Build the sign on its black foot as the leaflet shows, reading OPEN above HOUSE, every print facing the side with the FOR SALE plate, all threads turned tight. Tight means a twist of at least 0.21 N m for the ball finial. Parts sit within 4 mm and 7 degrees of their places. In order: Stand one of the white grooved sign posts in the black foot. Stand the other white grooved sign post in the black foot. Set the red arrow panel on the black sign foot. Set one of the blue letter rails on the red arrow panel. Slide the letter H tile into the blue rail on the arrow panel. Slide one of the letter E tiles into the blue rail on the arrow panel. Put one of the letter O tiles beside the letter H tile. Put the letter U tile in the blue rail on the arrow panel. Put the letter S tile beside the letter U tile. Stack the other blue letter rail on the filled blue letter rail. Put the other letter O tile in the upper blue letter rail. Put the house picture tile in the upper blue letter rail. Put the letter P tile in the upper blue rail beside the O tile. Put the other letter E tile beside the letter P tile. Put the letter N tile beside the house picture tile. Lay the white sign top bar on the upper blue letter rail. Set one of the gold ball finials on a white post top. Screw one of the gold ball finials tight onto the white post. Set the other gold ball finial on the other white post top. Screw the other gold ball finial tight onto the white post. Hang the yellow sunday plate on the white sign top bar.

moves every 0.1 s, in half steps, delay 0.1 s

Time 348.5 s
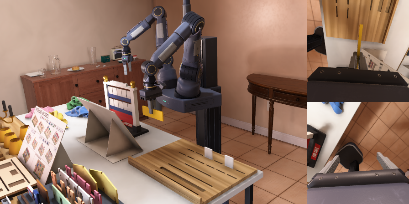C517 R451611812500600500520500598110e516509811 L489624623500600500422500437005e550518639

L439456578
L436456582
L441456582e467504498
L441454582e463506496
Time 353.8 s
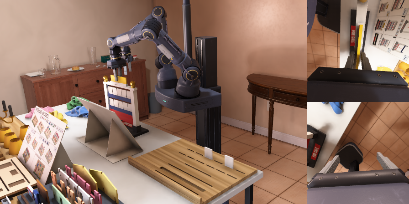C517 R451611813500600500520500598110e516509811 L443602715500600500425500434019e500525664

L503476498
L504454495
L507438489500500500540
L517434461500500500540
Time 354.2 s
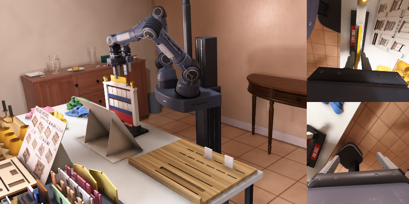C517 R451611813500600500520500598110e516509811 L443595714500600500425500434019e503523664

L527440430500500500540
L534452410500500500540
L536460401500500500540
L538466400500500500527
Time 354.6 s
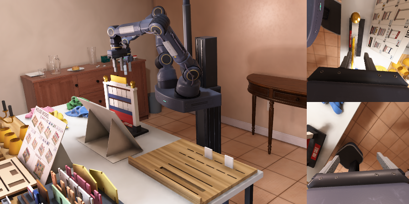C517 R451611813500600500520500598110e516509811 L448584699500600500425500434050e516518656

L539468399
L538468400
L536472401
L531482413
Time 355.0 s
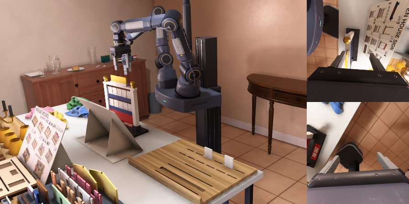C517 R451611813500600500520500598110e516509811 L456577677500600501425500434070e531514650

L528494431
L518506455
L509514476
L505510493
